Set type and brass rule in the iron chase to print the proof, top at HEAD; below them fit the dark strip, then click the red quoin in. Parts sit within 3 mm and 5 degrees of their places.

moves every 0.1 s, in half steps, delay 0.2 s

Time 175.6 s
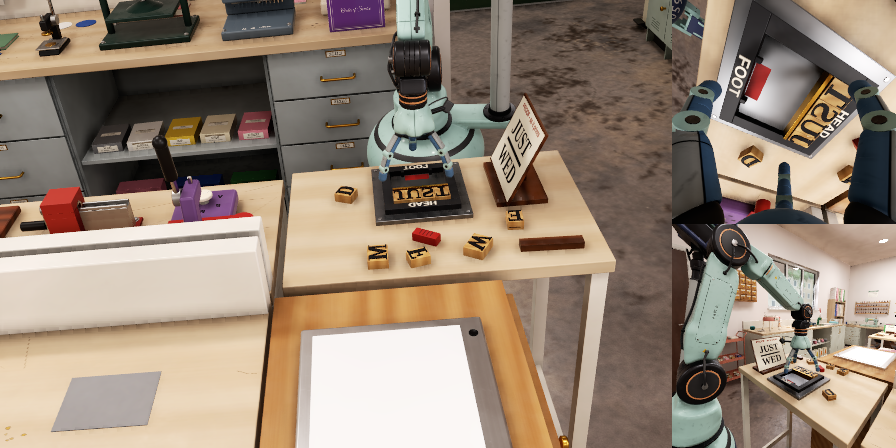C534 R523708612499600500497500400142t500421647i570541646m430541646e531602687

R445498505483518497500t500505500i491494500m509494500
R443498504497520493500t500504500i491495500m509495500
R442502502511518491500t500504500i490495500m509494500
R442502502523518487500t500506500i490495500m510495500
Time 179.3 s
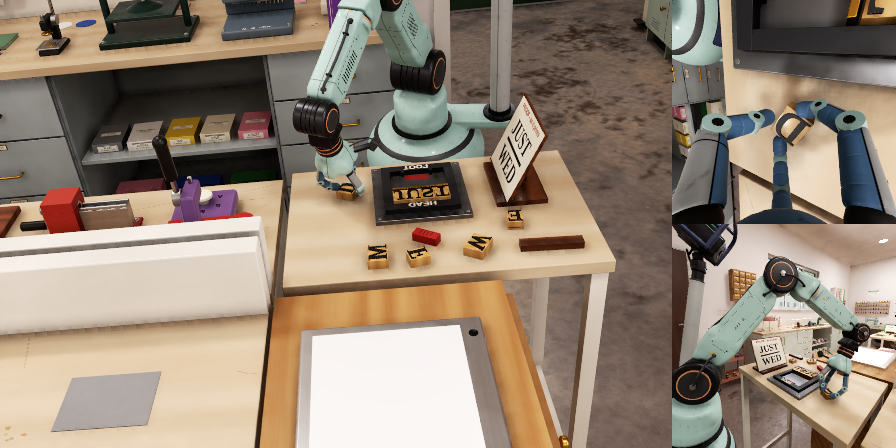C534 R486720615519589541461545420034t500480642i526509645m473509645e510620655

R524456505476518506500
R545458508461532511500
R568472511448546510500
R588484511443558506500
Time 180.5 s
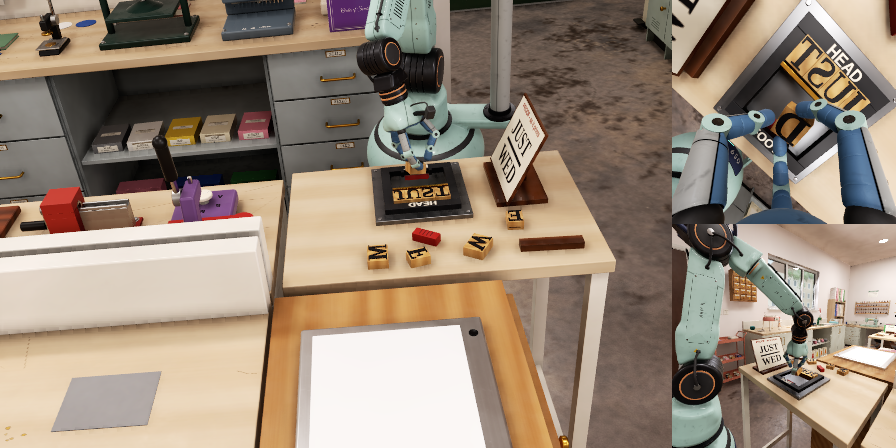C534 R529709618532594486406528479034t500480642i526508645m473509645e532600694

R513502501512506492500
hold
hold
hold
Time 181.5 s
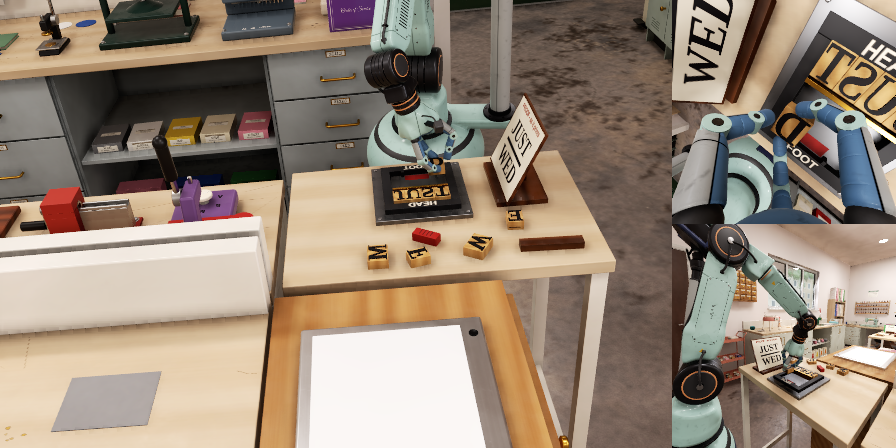C534 R538710618541591501409541500034t500480642i526508645m473509645e530602686

R502530499
R504524500
R507514501i486496495m514496495
R507504501t500496501i491498497m510498497
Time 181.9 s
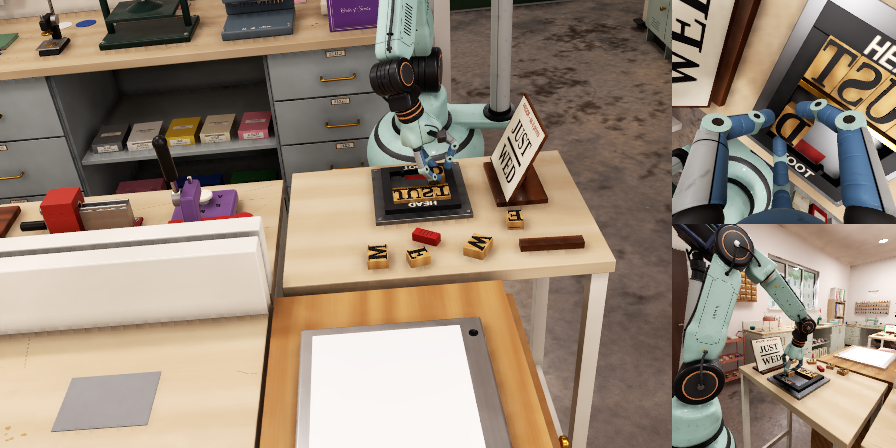C534 R538716617537593501407537499034t500480642i526508645m473509645e529603683

R506498499t500490503i499503500m502503500
R506494499t500486504i505507502m496506502
R506494499i505507501m495507501
R504496500i504507501m496507501
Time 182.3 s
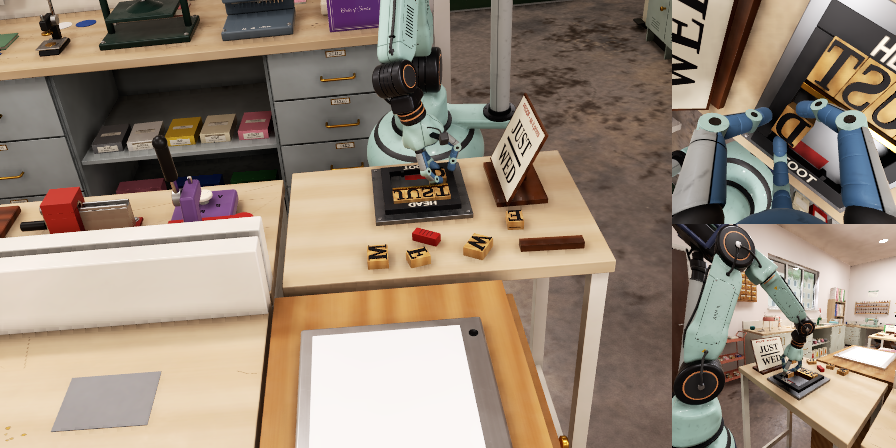C534 R539717617537593501407537499040t500474644i527510645m472510645e529603682

Ri501505500m499505500
Ri500503500m501502500
Rm501500500
hold
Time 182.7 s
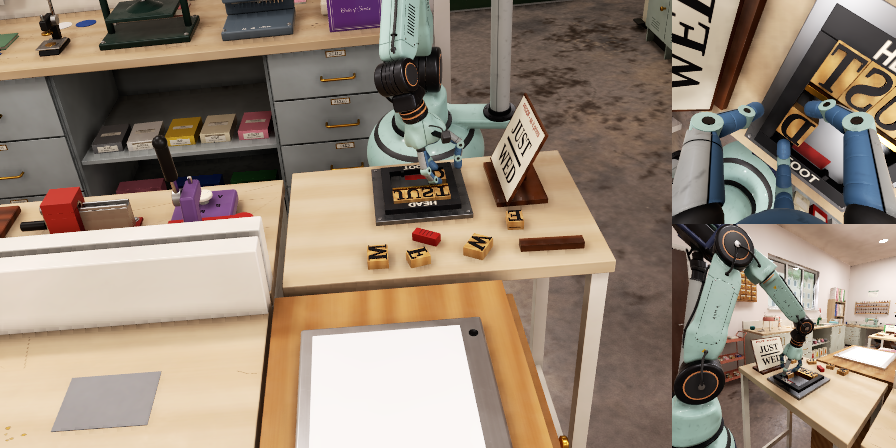C534 R540716617537593501407537499054t500466647i531517646m469518646e529603683

hold
R500484500
R502468495t500494500i505502500m495503500
R514462474500502496500
R528468446502506490500i504502500m496502500
R543482419503508488500
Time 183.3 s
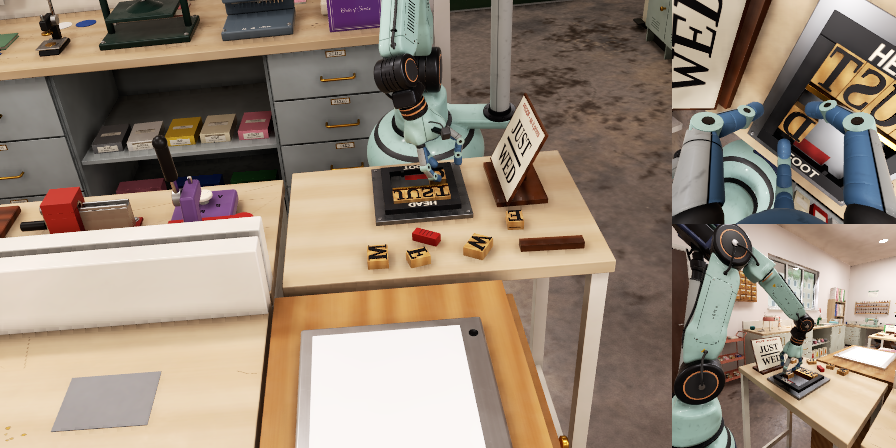C534 R540713617537593501407537499055t500465647i531518646m469518646e530602684

R552494406503508488500
R557498402502506490500
R562498400501504493500
R567496404497498499500
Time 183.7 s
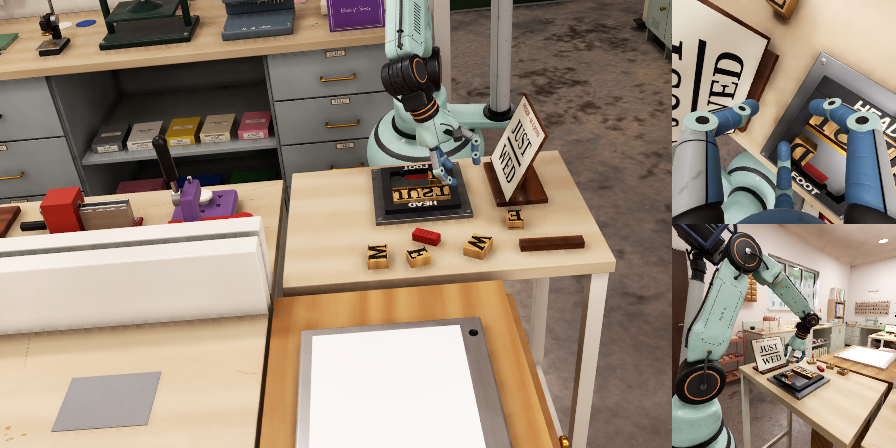C534 R549708601544590501410544505064t500460647i535520646m465520646e529606674

R572498411496492506500
R578502421494486511500
R581508431493482514500
R566510451493484514500
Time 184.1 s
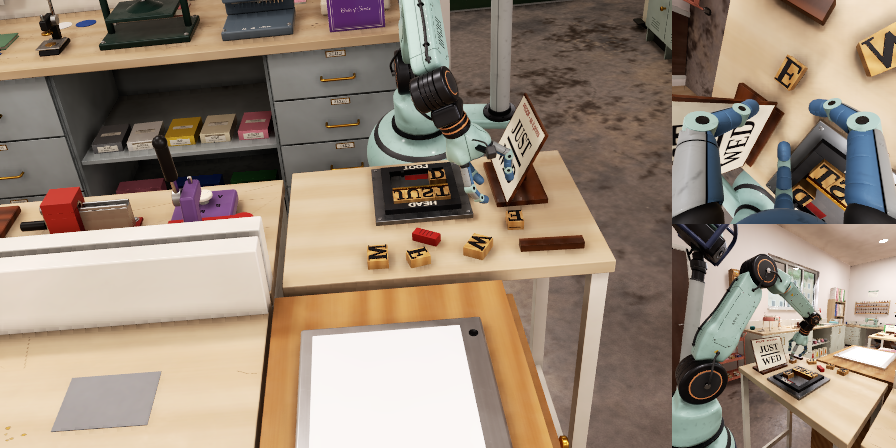C534 R563707581544590502410544503064t500460647i535520646m465520646e532614658

R542508472494488511500
R521504488
hold
hold
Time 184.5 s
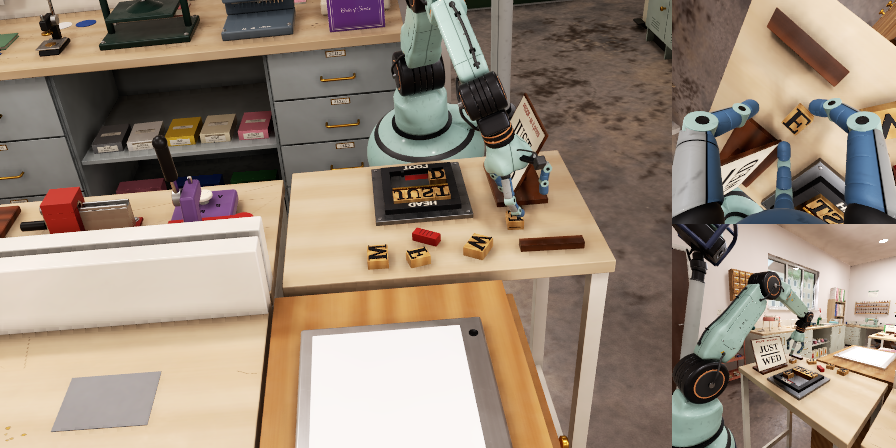C534 R576709570534594504407534491064t500460647i535520646m465520646e539621648

hold
R497510508
R493520514
R492530517500498500500
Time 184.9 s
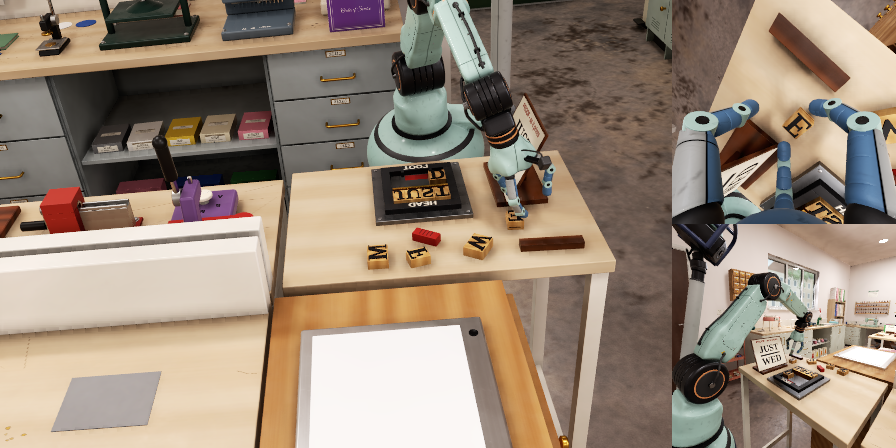C534 R577709570534594503406534490064t500460647i535520646m465520646e540621648

R494536516
R498534510
R499528503t500506500i495497500m505497500
R500518500t500512500i490494500m510494500
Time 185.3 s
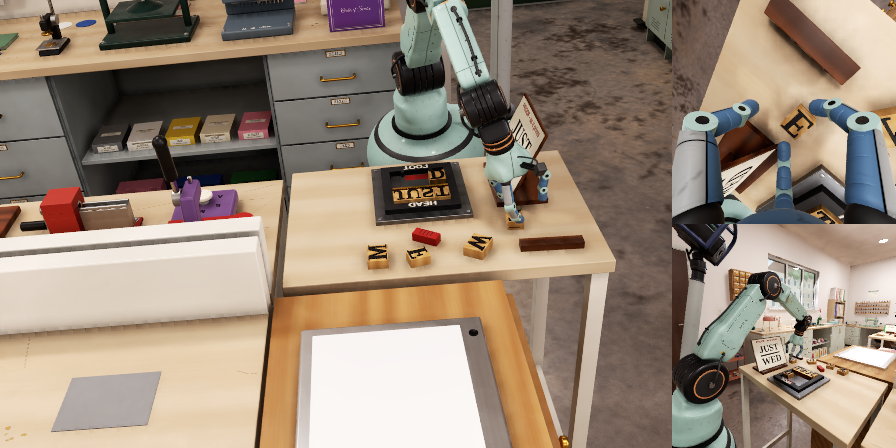C534 R576715573534594504407534489064t500460647i535520646m465520646e539621649

R500508500t500512500i490494500m510494500
Rt500507500i493496500m506496500
R500502500t500502499i496498499m504498499
Rt500504497i490496496m510496496
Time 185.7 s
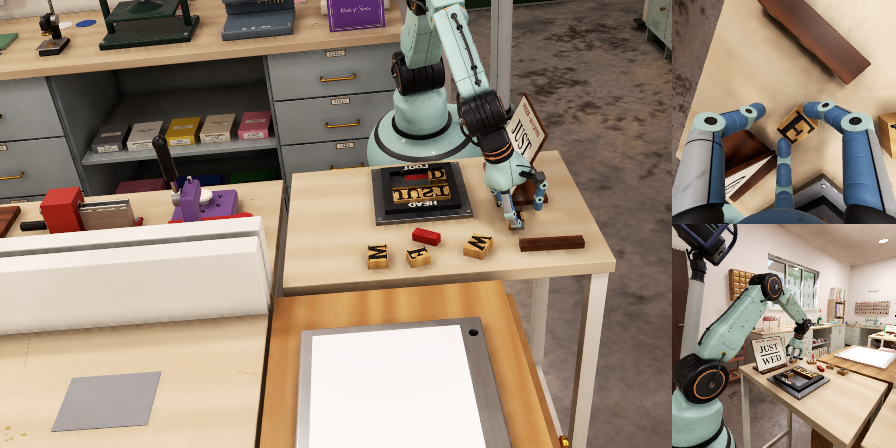C534 R576720573534594504407534489047t500470647i528516647m472516647e539622647

Rt500509496i485493493m516492493
Ri484493494
hold
Ri485497495
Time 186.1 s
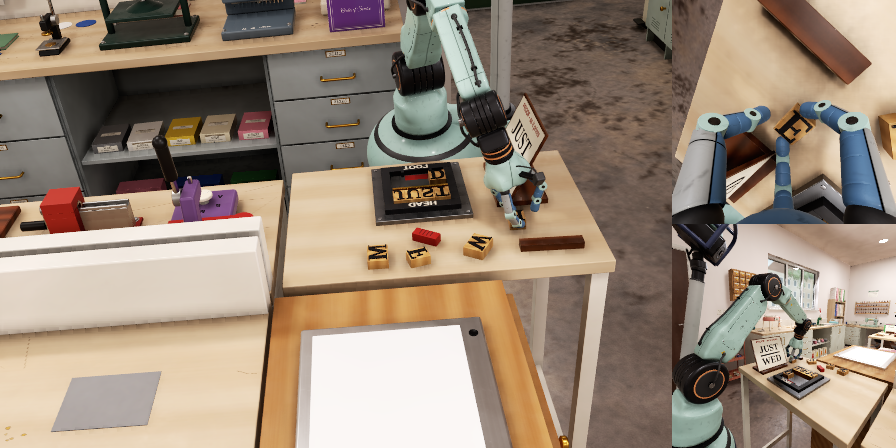C534 R576720573534594504407534489040t500475644i527512646m473513646e539622647

hold
R500490500
R500476500499496498500
R492462501496482502500
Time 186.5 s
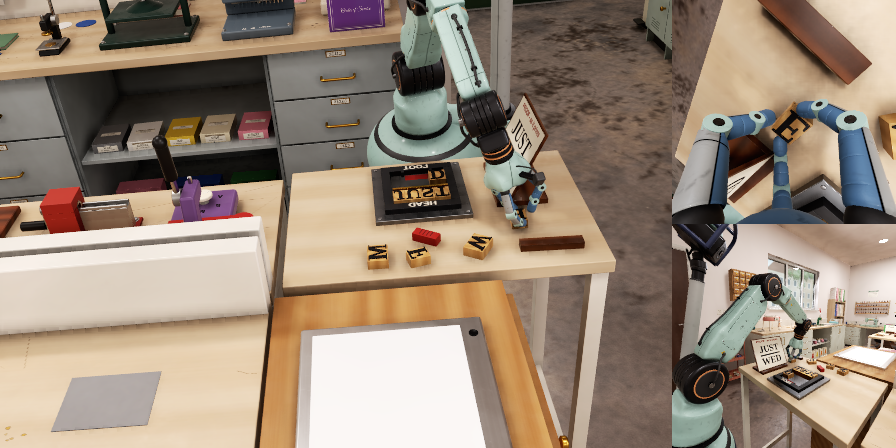C534 R576720573534594504407534489035t500481643i526509645m473510645e539622647

R476456506493464508500
R461462511489444509500
R448476517488428512500
R443490519488420512500
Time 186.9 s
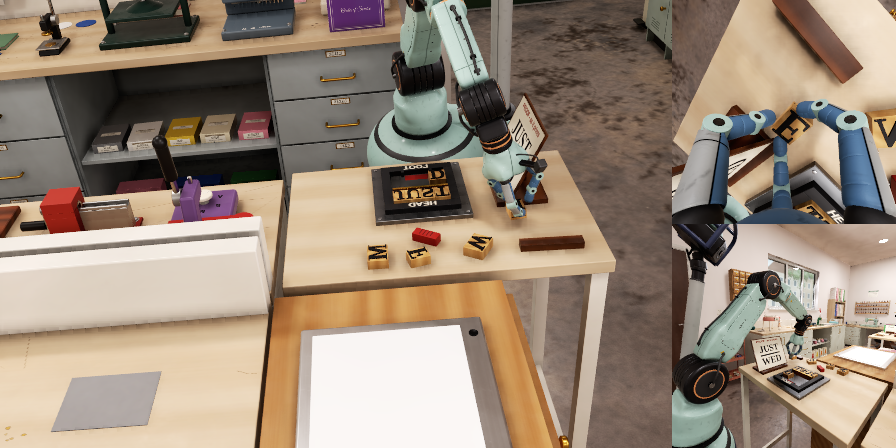C534 R573713574531595505408532475035t500481642i526509645m473510645e539620650

R442492522490418511500
R444492527493418510500
R448492530495416509500
R450494531495416509500
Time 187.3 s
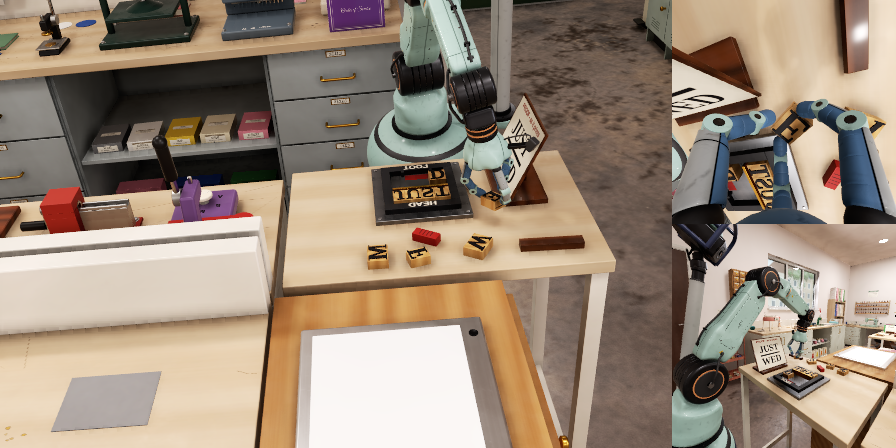C534 R561709578519598510435520426035t500481642i526509645m473510645e537618652

R453496537497418508500
R455496540497416508500
R456498544499416507500
R460500549499418507500
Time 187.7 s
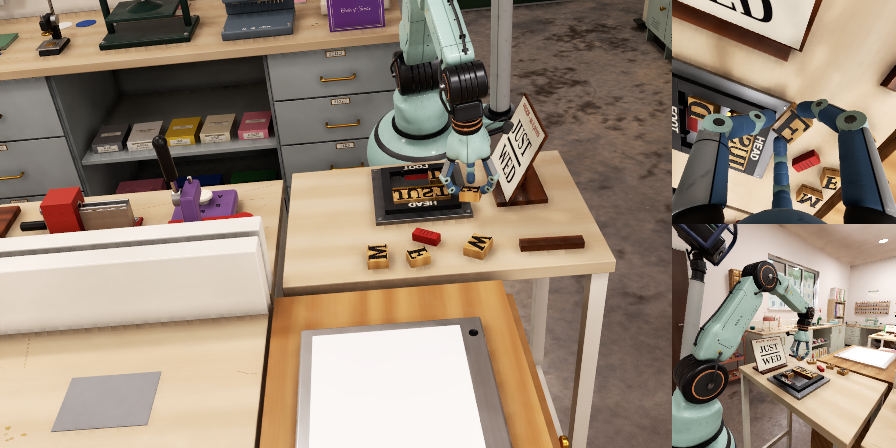C534 R549708585505599514491514401035t500481642i526509645m473510645e535614657

R461500550500416509500
R462502552501416508500
R460504553504416509500
R460504553505416511500
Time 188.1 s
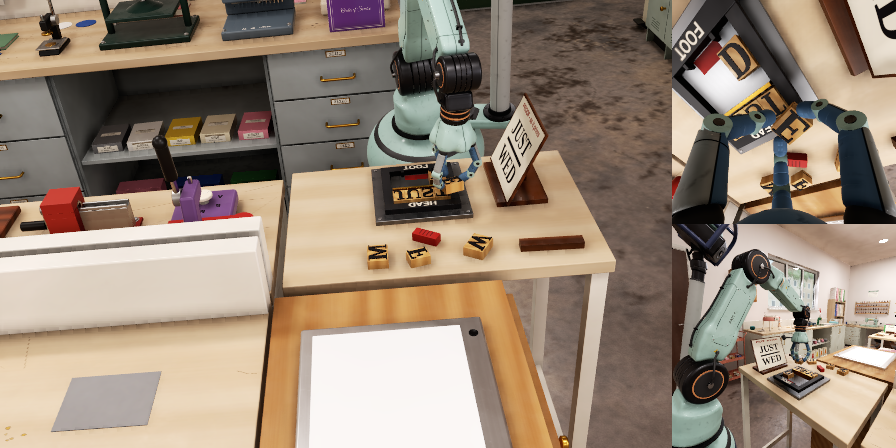C534 R540708596492599511550514414035t500481642i526509645m473510645e534609667

R461504555506418513500
R463506554508420512500
R465506553510422513500
R472504541508440512500
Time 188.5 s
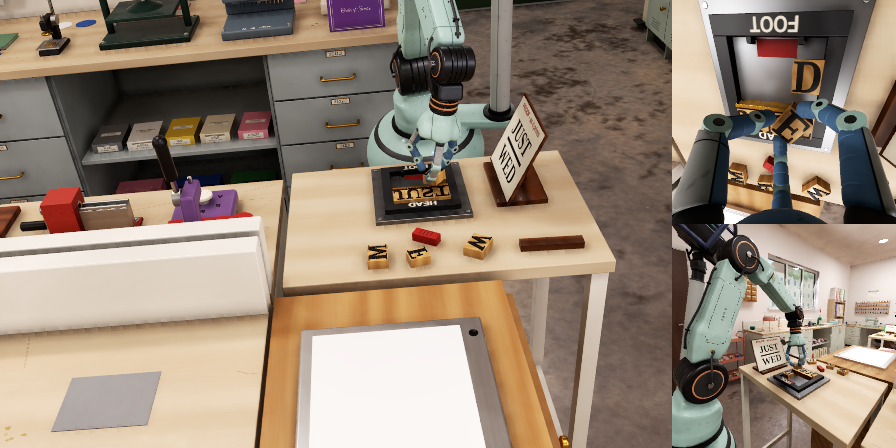C534 R531709607479598504589520460035t500481642i526509645m473510645e533604679

R482504528506460508500
R490502516505478506500
R496500506502492504500
R500500500
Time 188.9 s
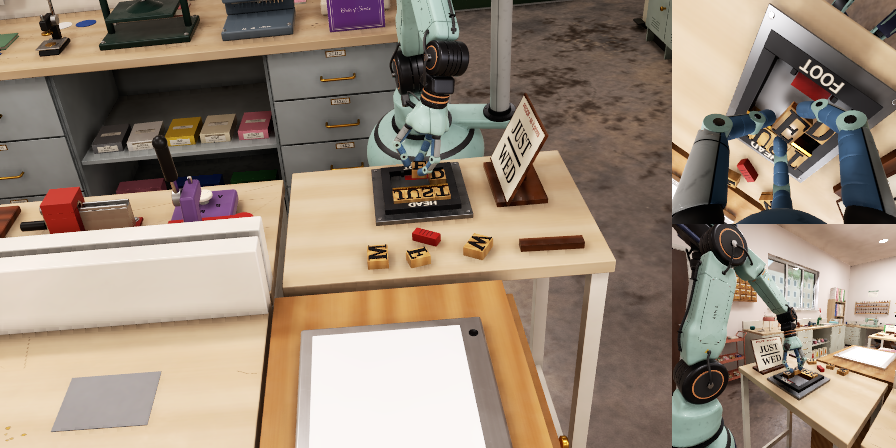C534 R524710616471596498596529505035t500481642i526509645m473510645e531601688

hold
hold
hold
hold
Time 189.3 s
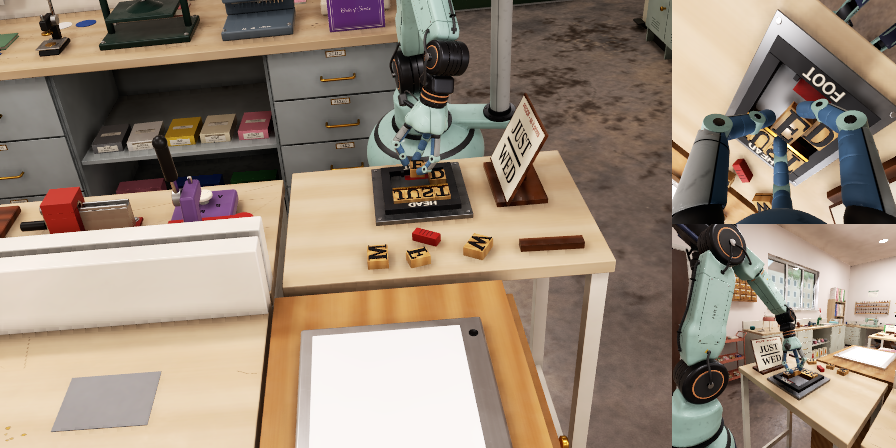C534 R524710617470595497595530509035t500481642i526509645m473510645e531601689

hold
R503508503500494496500
R507516506499490494500
R505526506500492496500
R503532503499496498500
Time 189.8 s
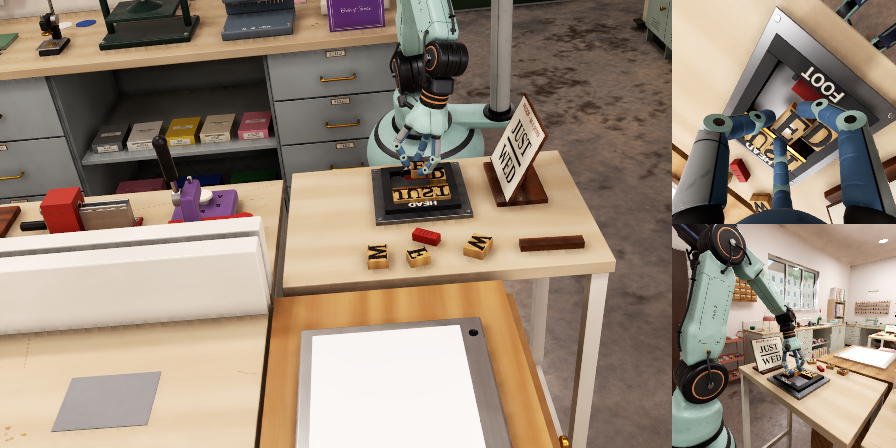C534 R524711617472596497595528511035t500481642i526509645m473510645e531601689

R504528500
R506516499i487496495m514496495
Rt500496501i491499497m510498497
R500498500t500489503i499503500m502503500
